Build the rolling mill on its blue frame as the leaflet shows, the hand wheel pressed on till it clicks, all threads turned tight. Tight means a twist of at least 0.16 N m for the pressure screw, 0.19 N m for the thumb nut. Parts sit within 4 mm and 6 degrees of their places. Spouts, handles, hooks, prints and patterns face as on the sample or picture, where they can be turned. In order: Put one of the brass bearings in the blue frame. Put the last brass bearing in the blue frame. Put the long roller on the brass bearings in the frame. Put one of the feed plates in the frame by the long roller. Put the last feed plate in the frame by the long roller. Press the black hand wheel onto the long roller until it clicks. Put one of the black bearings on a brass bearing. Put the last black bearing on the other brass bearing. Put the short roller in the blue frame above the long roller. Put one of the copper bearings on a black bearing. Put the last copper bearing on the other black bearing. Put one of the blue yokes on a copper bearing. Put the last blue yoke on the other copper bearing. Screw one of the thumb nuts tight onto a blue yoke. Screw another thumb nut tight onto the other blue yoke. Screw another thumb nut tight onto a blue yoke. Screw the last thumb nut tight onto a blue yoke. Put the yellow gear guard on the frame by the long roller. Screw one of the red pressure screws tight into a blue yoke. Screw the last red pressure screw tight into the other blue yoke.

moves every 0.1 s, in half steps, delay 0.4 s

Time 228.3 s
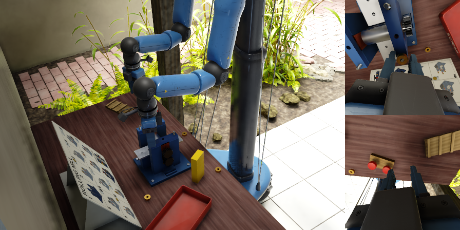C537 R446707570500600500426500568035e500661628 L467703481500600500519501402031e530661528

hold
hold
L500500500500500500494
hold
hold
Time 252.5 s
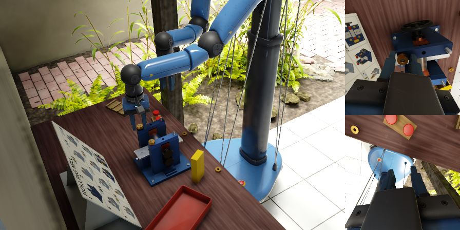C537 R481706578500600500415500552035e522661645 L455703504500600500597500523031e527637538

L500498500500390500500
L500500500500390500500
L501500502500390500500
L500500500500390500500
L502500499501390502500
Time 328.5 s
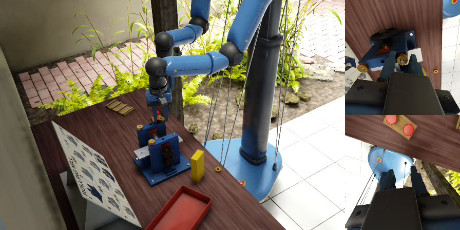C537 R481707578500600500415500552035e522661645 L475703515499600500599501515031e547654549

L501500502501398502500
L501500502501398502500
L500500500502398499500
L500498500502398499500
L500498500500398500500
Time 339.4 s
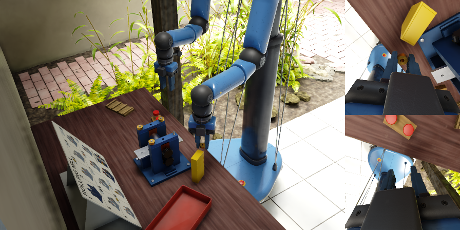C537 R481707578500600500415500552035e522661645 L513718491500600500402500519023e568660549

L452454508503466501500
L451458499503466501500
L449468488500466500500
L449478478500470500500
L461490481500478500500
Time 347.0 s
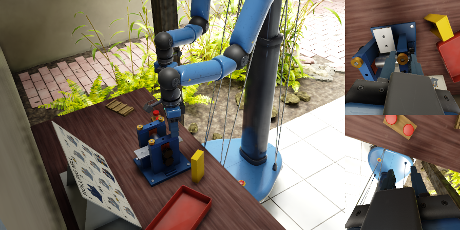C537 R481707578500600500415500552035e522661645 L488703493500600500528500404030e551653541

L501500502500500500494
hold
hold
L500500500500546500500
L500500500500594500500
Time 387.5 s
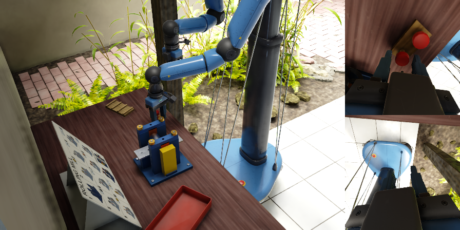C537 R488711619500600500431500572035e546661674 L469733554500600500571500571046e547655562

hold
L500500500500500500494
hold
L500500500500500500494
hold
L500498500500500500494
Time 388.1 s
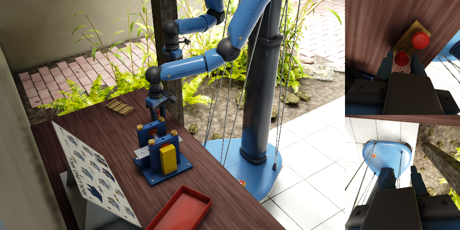C537 R488711619500600500431500572035e546661674 L469733554500600500571500571034e547655562

hold
L500500500500500500494
hold
hold
L500486500
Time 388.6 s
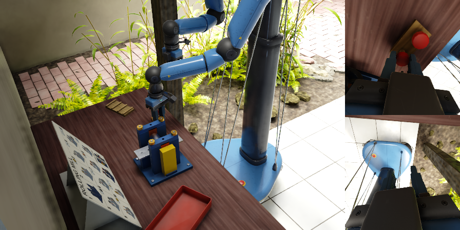C537 R488711619500600500431500572035e546661674 L469733554500600500571500571028e547655562

L499472498
L499460496500496500500
L499454488500492500500
L498450472500482500500
L496446455500470500500
L496446447500464500500
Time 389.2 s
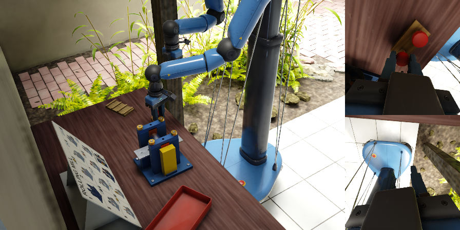C537 R488711619500600500431500572035e546661674 L469730554500600500571500571028e547655562

L495450446499464498500
L495452446499464498500
L495452446500464500500
L495452446500464500500
L495452446500462500500
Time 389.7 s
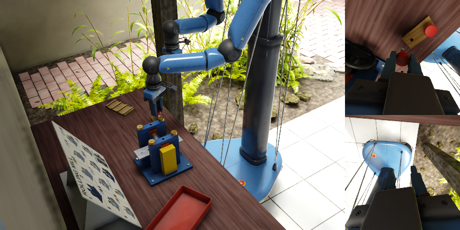C537 R488711619500600500431500572035e546661674 L469716545499600500554500584028e548655560

L495452446500462500500
L497452445500464500500
L495454446500464500500
L496458447500464500500
L496464447499466498500
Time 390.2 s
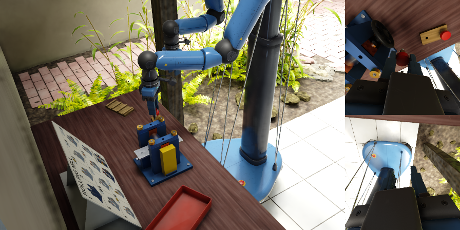C537 R488711619500600500431500572035e546661674 L467703530500600500522500598028e543652554

L497474452499468498500
L497492466498476501500
L498508479498486501500
hold
hold
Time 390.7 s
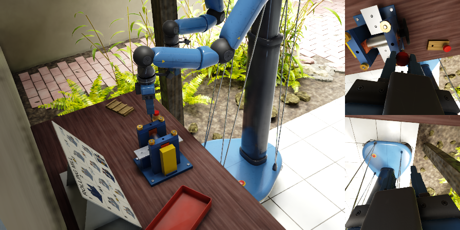C537 R488711619500600500431500572035e546661674 L466692515500600500488500599028e538648546

hold
L500500500
hold
L499506498502500499500
L497510499503500498500
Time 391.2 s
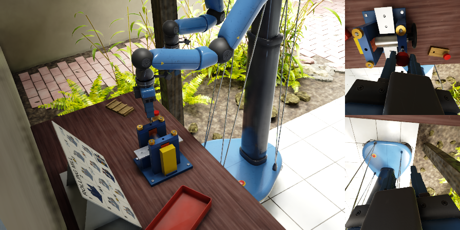C537 R488711619500600500431500572035e546661674 L465692510500600499475501597028e536646544

L497514499
L499516498
L500516500
L501514502
hold
hold
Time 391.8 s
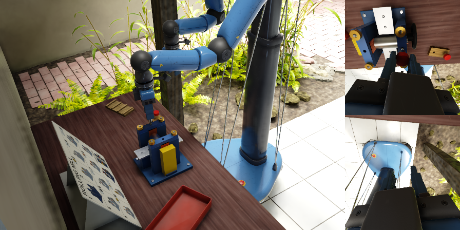C537 R488711619500600500431500572035e546661674 L465694510501600501476500597028e536646543

hold
L500502500500544500500
L500502500500588500500
L500502500500602500500
L500502500500602500500
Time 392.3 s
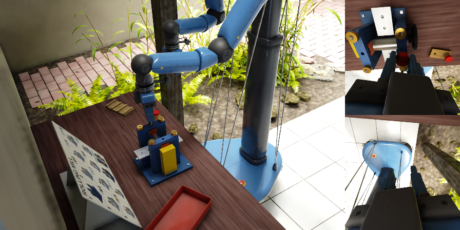C537 R488710619500600500431500572035e546661674 L465697510501600501476500597028e536646543

L500502500500602500500
L500502500500602500500
L500502500500602500500
L500502500500602500500
L500502500500602500500
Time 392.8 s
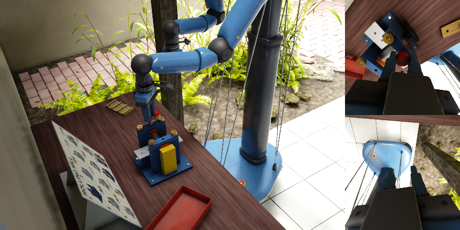C537 R488711619500600500431500572035e546661674 L465697510501600500544500590028e536646544

L500502500500602500500
L500502500500602500500
L500502500500596500510
L500502500500568500508
L500502500500534500500
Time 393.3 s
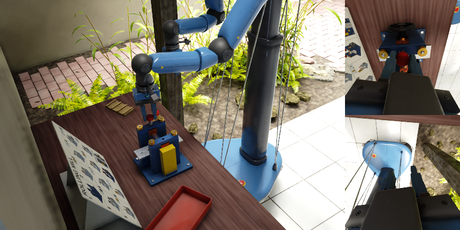C537 R488711619500600500431500572035e546661674 L465697510501600499599500514028e536646544

L500500500500508500500
L500498500500486500500
L500498500500446500500
L500498500500410500500
L500500500500394500500
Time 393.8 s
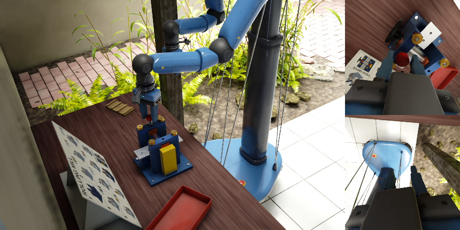C537 R488711619500600500431500572035e546661674 L465697510500600499584499446037e537647544

L500500500500390500500
L500500500500390500500
L500500500500390500500
L501500502500390500500
L501498502500390500500
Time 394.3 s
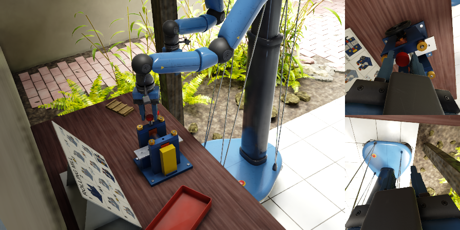C537 R488710619500600500431500572035e546661674 L465697510501600499600500501036e536647544

L500498500500390500500
L500498500500390500500
L500500500500390500500
L500500500500390500500
L500500500502390499500
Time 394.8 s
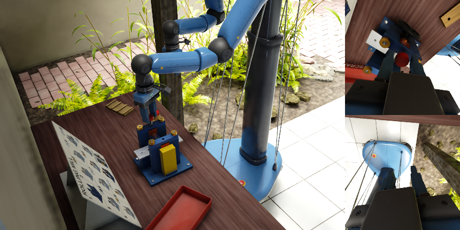C537 R488711619500600500431500572035e546661674 L465697510501600500549500587036e536646544

L500498500500392500500
L500498500500392500500
L501500502500390500500
L500500500500390500500
L500500500500390500500
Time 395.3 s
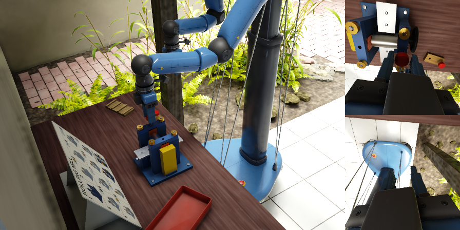C537 R488711619500600500431500572035e546661674 L465697510501600501449499586036e536646543

L500500500500390500500
L500500500500390500500
L500498500500390500500
L500498500500390500500
L500500500500390500500
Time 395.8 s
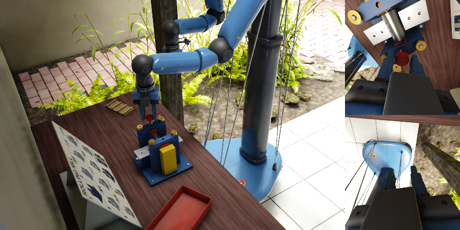C537 R488711619500600500431500572035e546661674 L465697510500600501400500500036e537646543

L500500500500390500500
L500500500500390500500
L500500500500398500494
L500500500500434500500
L500498500500474500500
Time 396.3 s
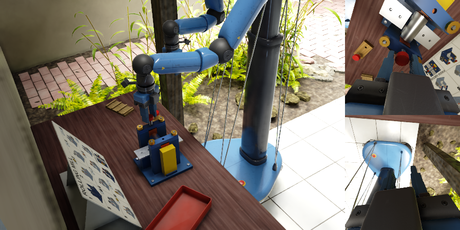C537 R488711619500600500431500572035e546661674 L465697510499600501450500413036e537647544

hold
L501498502500498500500
L501500502500500500494
hold
hold
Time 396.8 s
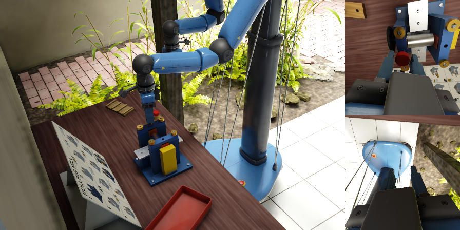C537 R488711619500600500431500572035e546661674 L465697510499600500519500402036e537647544

hold
L501500502500546500494
L501500502500592500500
L501500502500608500500
L500500500500610500500
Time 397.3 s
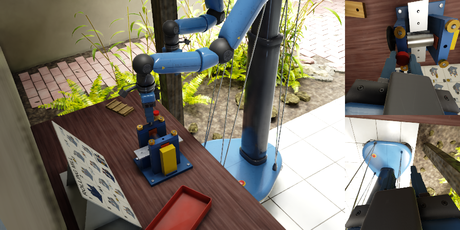C537 R488711619500600500431500572035e546661674 L465697509499600500520500402029e537647544

L500500500500610500500
L500500500500610500500
L500500500500610500500
L500500500501610502500
L500500500501610502500
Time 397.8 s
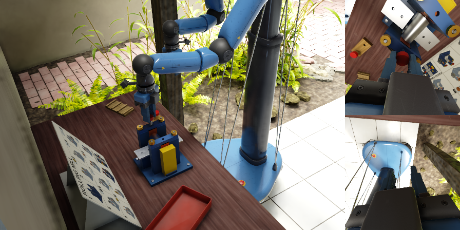C537 R488711619500600500431500572035e546661674 L465697510499600501439500421028e537647544

L500500500500610500500
L500500500498610501500
L500500500499610503500
L499500498501610502500
L499500498500610500500
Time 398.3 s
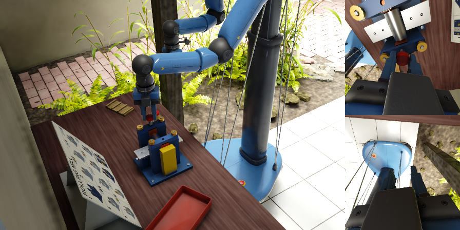C537 R488710619500600500431500572035e546661674 L465697510500600502401500513028e537646543

L497500499501610502500
L497500499501610502500
L498500501501610502500
L498500501501610502500
L498500501500610500500
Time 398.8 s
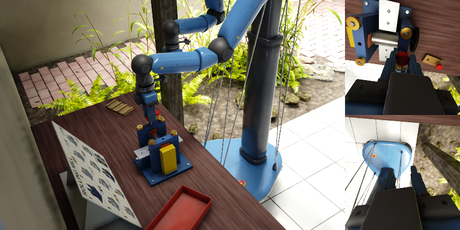C537 R489710619500600500431500572035e546661674 L465697510501600501461500592028e536646543

L498500501500610500500
L498500501501610502500
L498500501501610502500
L498500501500610500500
L498500501500610500500
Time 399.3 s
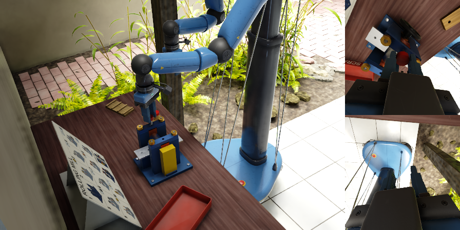C537 R489710619500600500431500572035e546661674 L465697509501600499560500580028e536646544

L499500503500610500500
L499500503500604500510
L499500503500572500508
L501500502500536500500
L500500500500508500500
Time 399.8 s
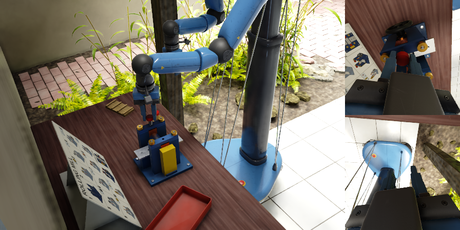C537 R488710619500600500431500572035e546661674 L465697509500600499599500488028e537647544

L500500500500486500500
L500500500500446500500
L502500499500410500500
L502498499500394500500
L501498502500390500500
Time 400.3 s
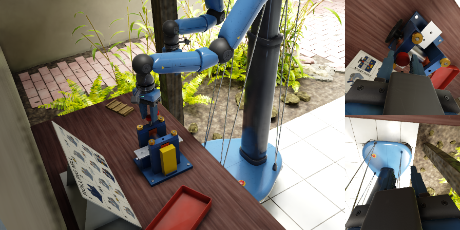C537 R488711619500600500431500573035e546661674 L465697510500600499585500448036e537647544

L501500502500390500500
L500500500500390500500
L500500500500390500500
L500500500500390500500
L500500500500390500500
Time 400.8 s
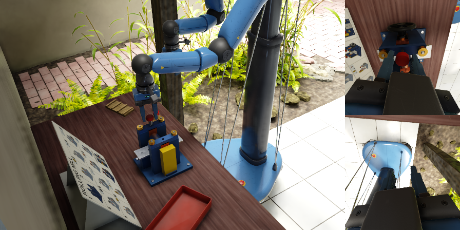C537 R488711619500600500431500572035e546661674 L465697510501600499595500533036e537647544

L500498500500392500500
L500498500501392502500
L500498500501390502500
L501500502502390499500
L501500502502390499500
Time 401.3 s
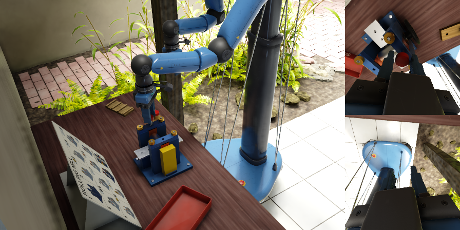C537 R488711619500600500431500572035e546661674 L465697510502600500519500598036e536646544

L500500500500390500500
L500500500500390500500
L500500500500390500500
L500498500500390500500
L500498500500390500500
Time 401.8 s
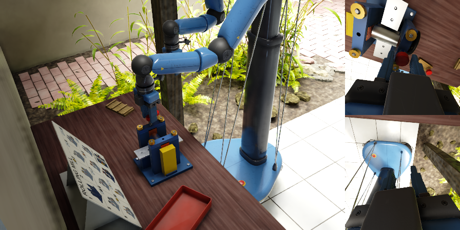C537 R488711619500600500431500572035e546661674 L465697510501600502425499566036e536646543

L500500500500392500500
L500500500500390500500
L500500500500390500500
L500500500500392500500
L500500500500390500500
